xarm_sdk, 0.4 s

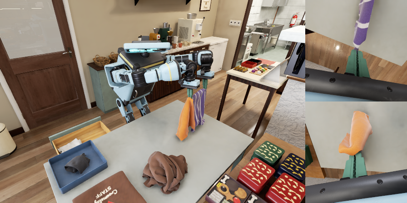R 597 -53 1105, 13 3 -99, -98 -14 -14, 2. L 583 154 1104, 13 1 -99, -99 -6 -14, 2. Base. Camera 1114 -904 1649, -61 60 -51, 70 72 0
right.set_servo_cartesian([596.9, -53.0, 1104.9, -172.2, 0.4, -81.9])
right.set_gripper_position(17)
left.set_servo_cartesian([582.8, 154.1, 1104.2, -172.2, 0.1, -86.6])
left.set_gripper_position(14)
base.move(0.0, 0.0, 0.0)

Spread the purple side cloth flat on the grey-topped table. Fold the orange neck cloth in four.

right.set_servo_cartesian([560.9, -56.5, 1066.7, -172.3, 0.8, -79.6])
right.set_gripper_position(14)
left.set_servo_cartesian([546.8, 152.8, 1065.5, -172.4, 0.1, -86.7])
left.set_gripper_position(12)
base.move(0.2, -0.1, 0.0)
